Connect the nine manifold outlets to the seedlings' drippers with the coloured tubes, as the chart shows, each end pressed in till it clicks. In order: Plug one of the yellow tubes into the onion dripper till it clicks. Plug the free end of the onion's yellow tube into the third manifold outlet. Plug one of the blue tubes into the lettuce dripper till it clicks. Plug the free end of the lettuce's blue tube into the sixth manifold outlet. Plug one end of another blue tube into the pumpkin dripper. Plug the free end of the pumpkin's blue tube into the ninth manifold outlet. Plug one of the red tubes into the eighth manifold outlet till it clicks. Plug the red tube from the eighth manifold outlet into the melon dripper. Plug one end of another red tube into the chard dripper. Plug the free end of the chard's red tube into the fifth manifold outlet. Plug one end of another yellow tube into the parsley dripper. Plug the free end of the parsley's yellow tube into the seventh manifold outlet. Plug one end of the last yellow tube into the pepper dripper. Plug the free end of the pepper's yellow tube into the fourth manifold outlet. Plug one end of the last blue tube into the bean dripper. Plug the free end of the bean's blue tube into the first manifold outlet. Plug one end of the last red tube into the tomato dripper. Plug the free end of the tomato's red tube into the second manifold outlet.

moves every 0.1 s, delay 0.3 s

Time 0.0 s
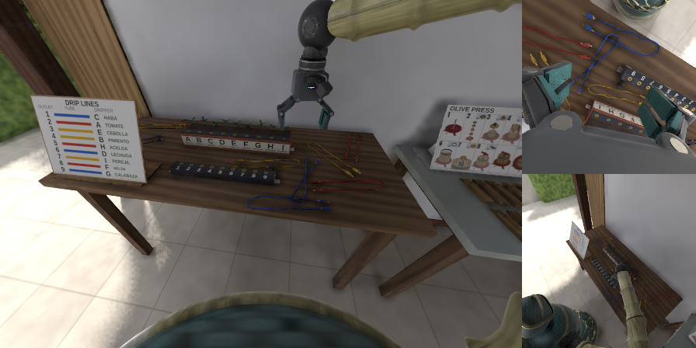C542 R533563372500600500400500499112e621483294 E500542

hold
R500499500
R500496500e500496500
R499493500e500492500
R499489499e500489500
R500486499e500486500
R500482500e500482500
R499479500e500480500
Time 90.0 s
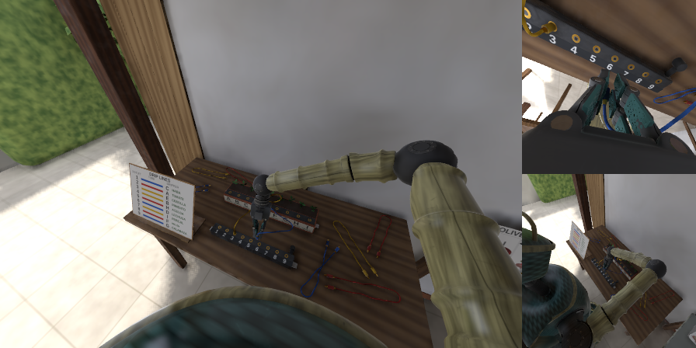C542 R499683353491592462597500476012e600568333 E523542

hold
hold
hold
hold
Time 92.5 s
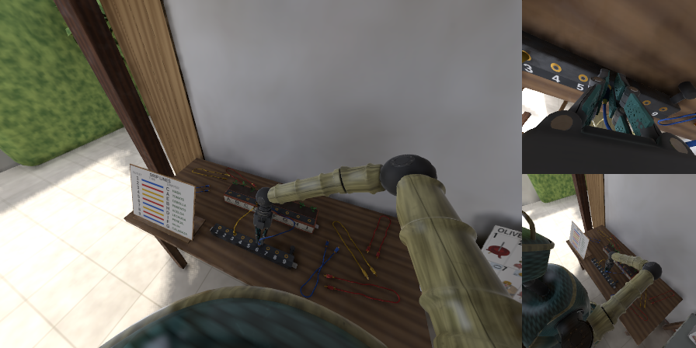C542 R501702356491595469596500473012e597579335 E523542

hold
R501508500
R501508500502500499500
hold
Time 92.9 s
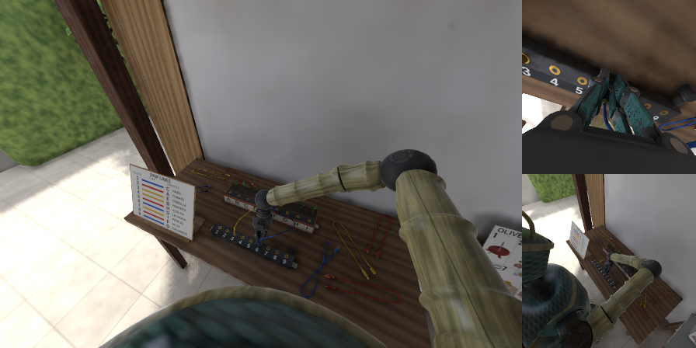C542 R502703357493596475596500473012e595576336 E523542

R501507500
R501503500
R501499500e500499500
R501498500
hold
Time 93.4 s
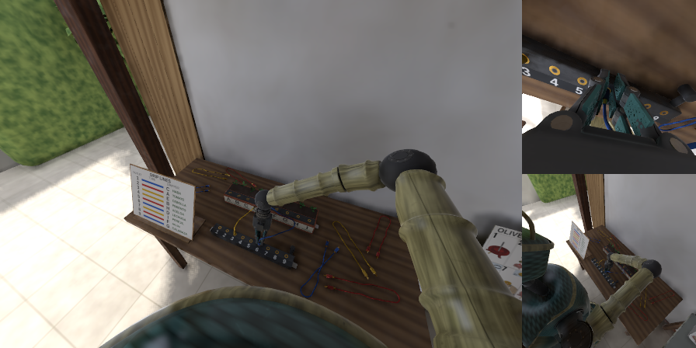C542 R502703357493597475596500473012e595575336 E523542

R501498500
hold
R501498500500500500512
hold
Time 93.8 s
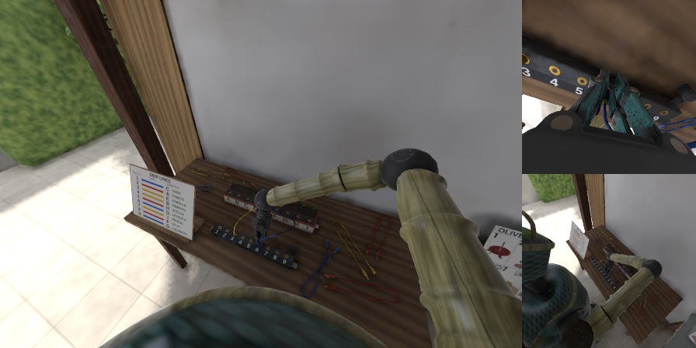C542 R502703356493597477596500473012e596575335 E523542

hold
hold
R499500500
R500497501
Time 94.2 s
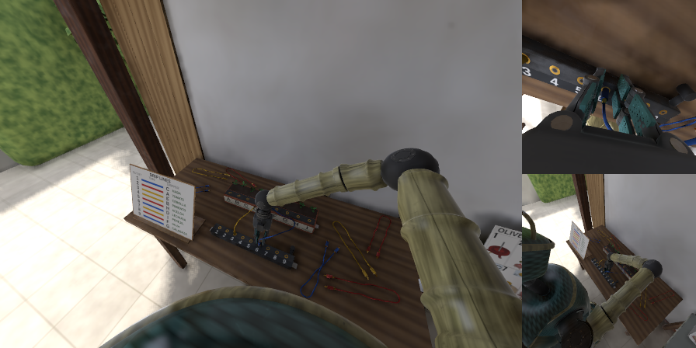C542 R502702356493597477596501473024e596575335 E523542

R501491502
R501482504
R501474506
R502468508e505482497
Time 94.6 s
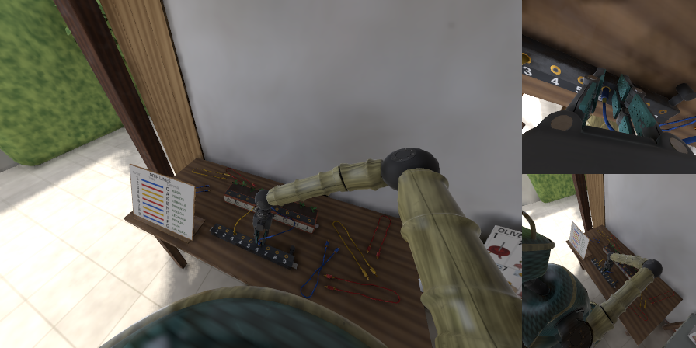C542 R502701356493597477596500473024e596574335 E523542

R503465509e509482495
R504462509e507479495
R506459509501500499536e508472493
R515456507505500498500e514462488
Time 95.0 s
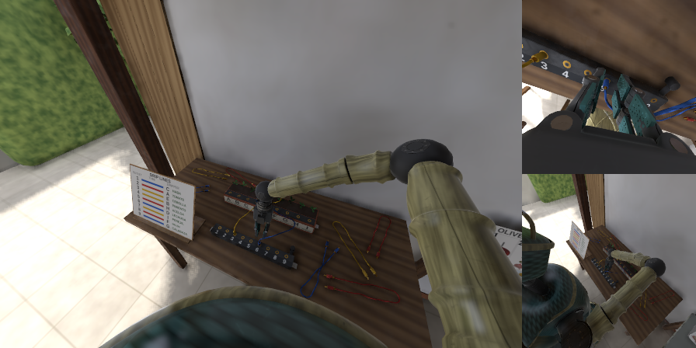C542 R503690359493597477596500473024e598567334 E523542

R526456502510501497500e521452481
R538460498516502495500e525444474
R547468495520502494500e522442470
R553478493521503493500e521445468
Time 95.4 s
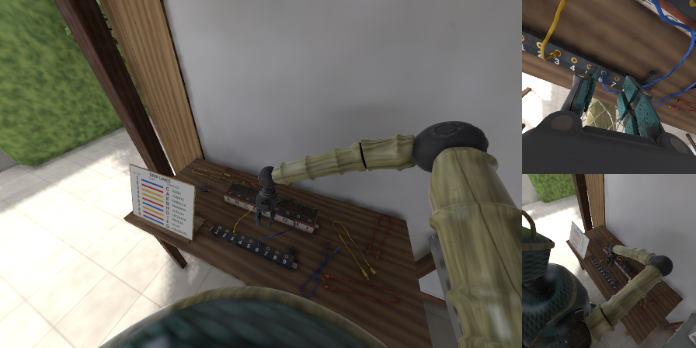C542 R508671363495598482596500473055e603555330 E523542

R557487492521503492500e520455469
R558494492521503492500e520467471
R558497492521503492500e524480473
R558499492521502492500e529494476
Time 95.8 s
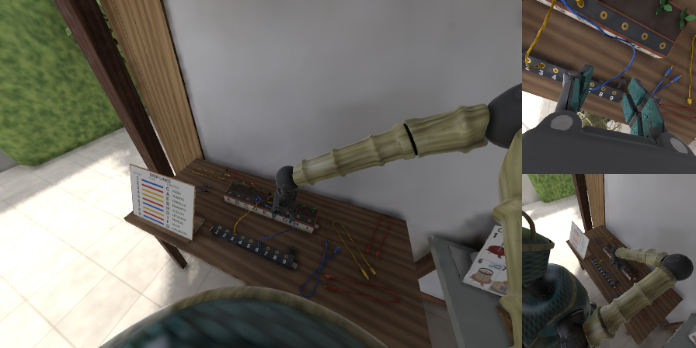C542 R529659361504599512595500469060e613530318 E523542

R556502492521502492500e533506479
R552509492521503491500e532521487
R545519493521504491500e528537497
R535532494521503491500e520553510
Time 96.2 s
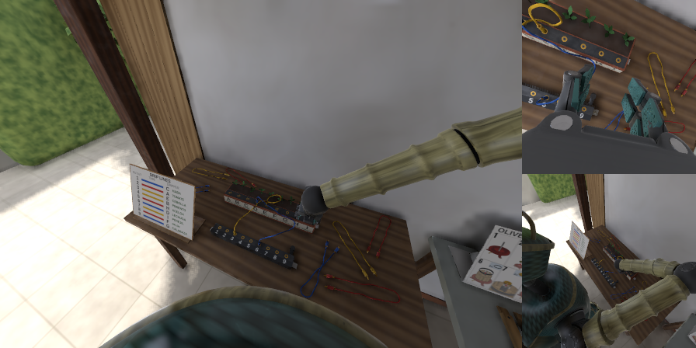C542 R554658357515589542594501466060e624521306 E523542

R526541495519503491500e509561520
R515532496513502494500
R506517498508501497500
R502509498505501498500e495513509
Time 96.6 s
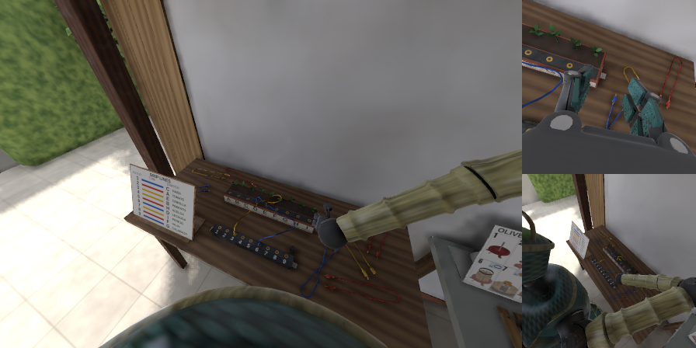C542 R572667354526570566593500463060e637535303 E523542

R502509498503501498500e484502514
R503509499502501498500e474495518
R501510500502501498500e461486525
R500510498503500498500e441478533
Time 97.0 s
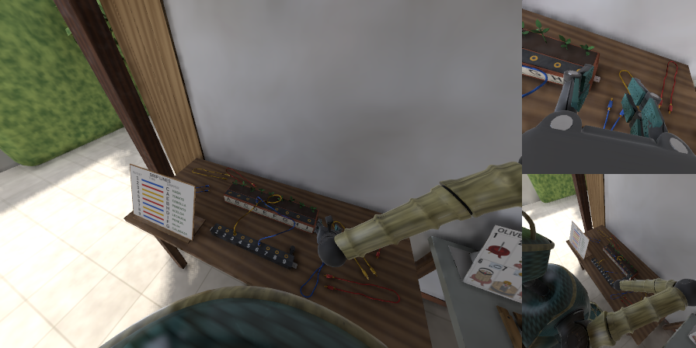C542 R575675353530561573592501461060e637548308 E523542

R502508498503500498500e427474535
R503507499502501498500e432480529
R504507500502502498500e444491522
R505510499503502498500e446500521
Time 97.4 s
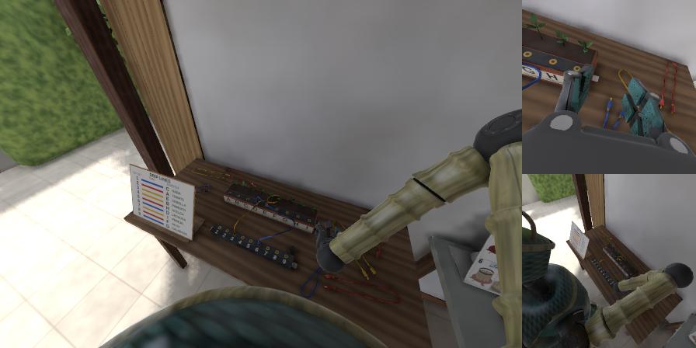C542 R576679352531557576592500461060e620543318 E523542

R508518498506502497500e442517525
R508526497509502496500e447537526
R508531497510502495500e465553521
R508535497510502495500e483558516
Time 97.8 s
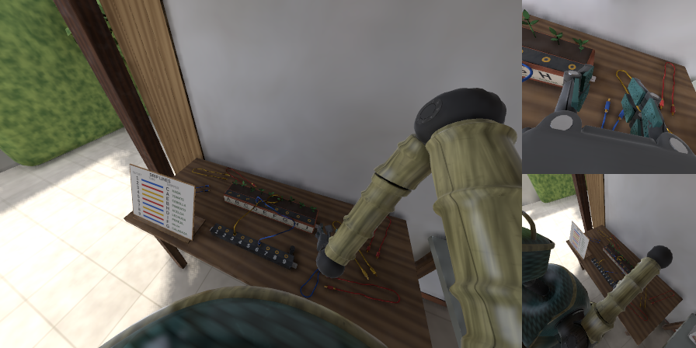C542 R578683352534552578592500460060e594538329 E523542

R507535496509501496500
R503528497505501497500
R500517498502501498500
R499508499
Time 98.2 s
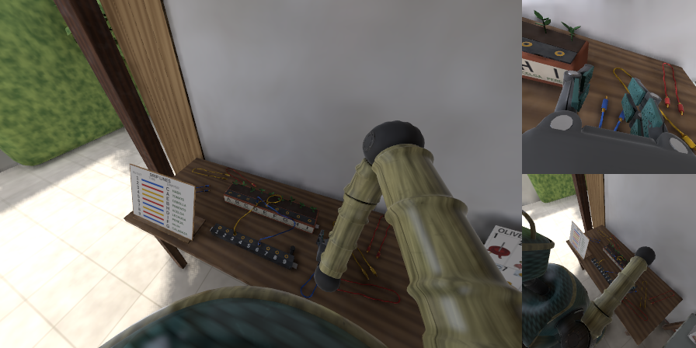C542 R582696351538538584591501458060e578558338 E523542

hold
hold
hold
R502502503500504500472
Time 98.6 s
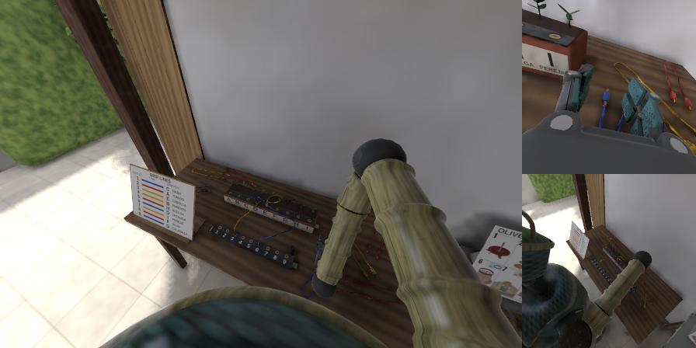C542 R583703351540534585591500458060e577570340 E523542

R504505505500509500500
R506508506500511500500
R506511506500510500500
R503512504500506500500e507512499
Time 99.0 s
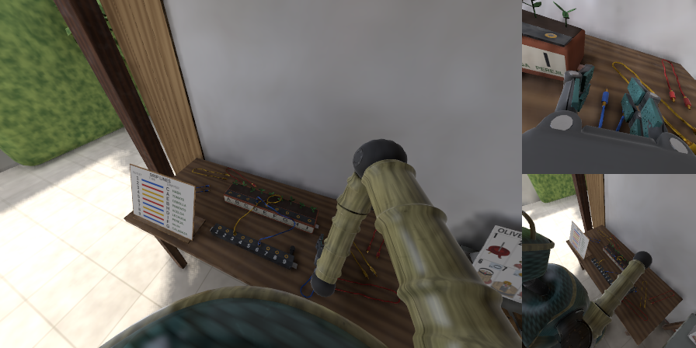C542 R584704352543534583589500454052e578571340 E523542

R501511501
R500509500
R499506500
hold
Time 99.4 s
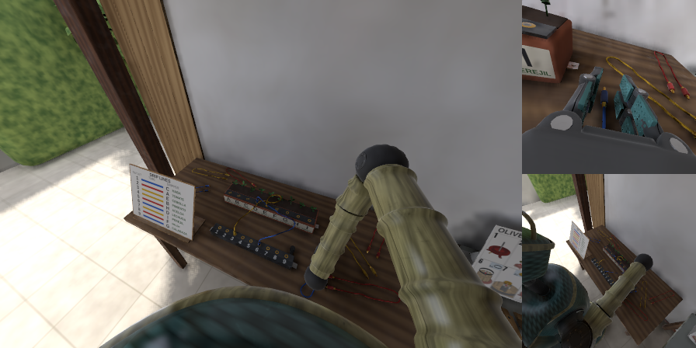C542 R586708353553534578583500444032e580574339 E523542

hold
R500502500499501501500
R500500500499501501490
R500500500499501501490
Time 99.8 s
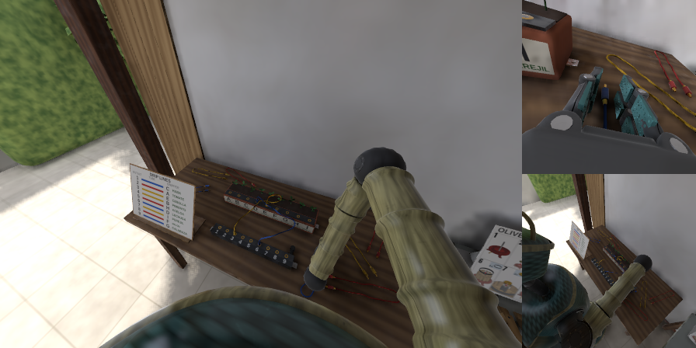C542 R586709354553533578583499444032e580577340 E523542

R499500500500501501471
R499500500500500501500
hold
hold
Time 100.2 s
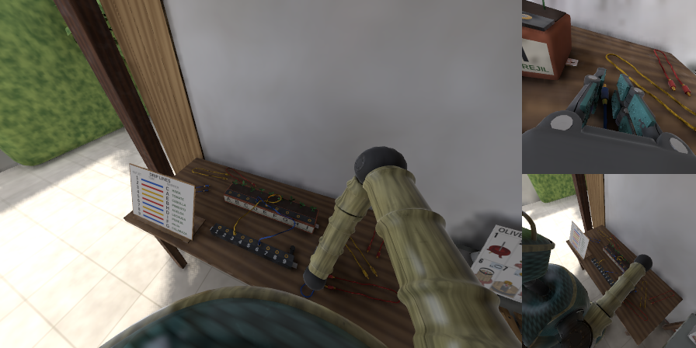C542 R585709353554534577582499443019e580576339 E523542

hold
R500497500
R500492501
R499483501498501501500
R497475502496502503500e508467496
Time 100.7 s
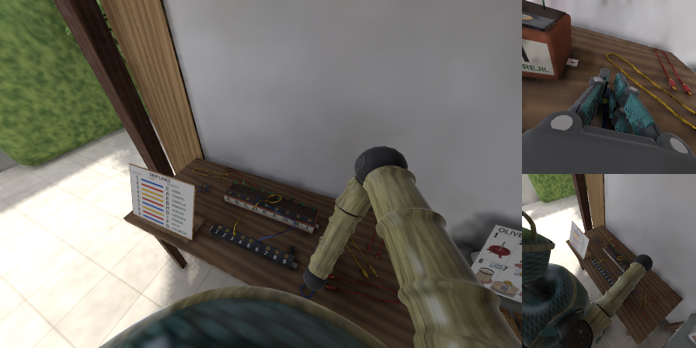C542 R585709353554534577582500443012e580576339 E523542

R496465505493504505500e512450492
R496458506491505507500e514437487
R494452508489507509500e517426480
R493448510487508511500e519420472
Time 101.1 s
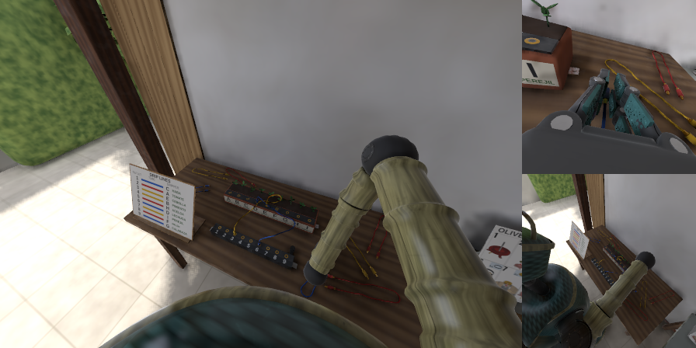C542 R585701354554539574581500441012e582568339 E523542

R493447510486508512500e519420466
R493447509486508513500e520425460
R492447510486508514500e520431456
R491449511487509514500e515439457
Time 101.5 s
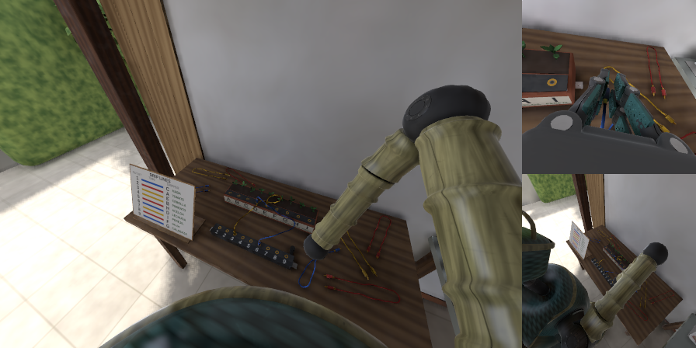C542 R582680358555558560574500433012e588537330 E523542

R487454513487509515500e512452462
R481462517487509516500e512467470
R473473522488509517500e514487483
R467484526489509517500e519507496
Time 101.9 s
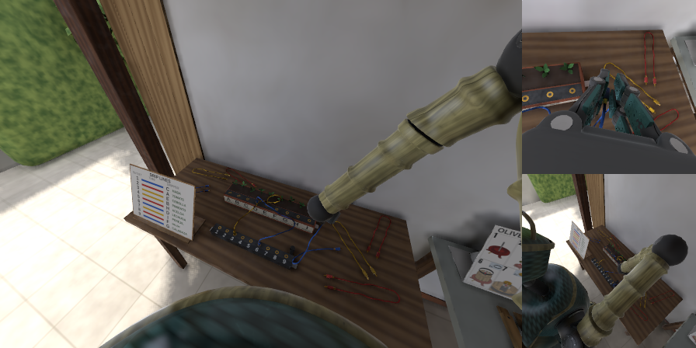C542 R578658362548578540564500423012e595508313 E523542

R461493530489509517500e521523507
R457501532489509518500e521535516
R456508532490509519500e520544521
R457514531491509520500e518550523
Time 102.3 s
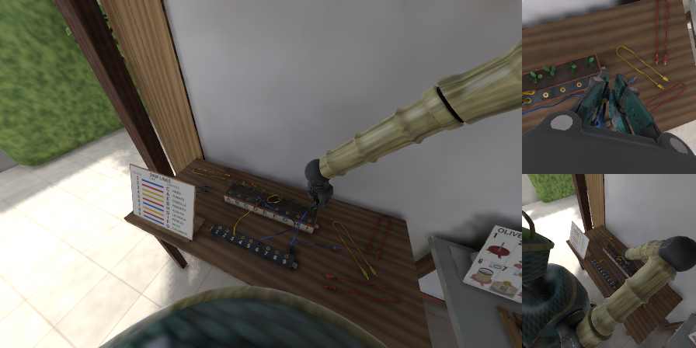C542 R566648371531593519553500415012e601501305 E523542

R462523527492509520500e516555523
R469532522493509519500e518559520
R479539515494509518500e521560515
R488542510495508516500e523558509
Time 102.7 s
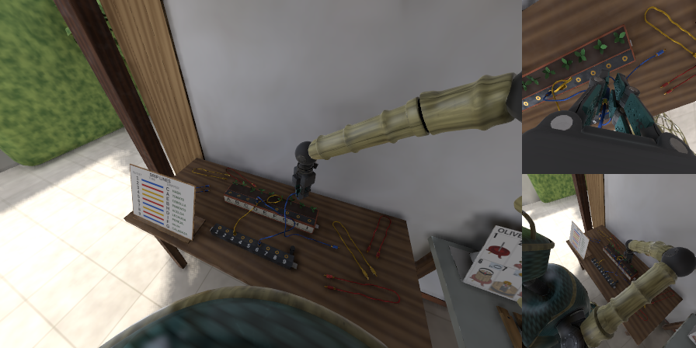C542 R547652385505600502541500409012e609518314 E523542

R495539504496507514500e522551504
R498534501497506512500
R500525500498504508500
R501516499499502505500
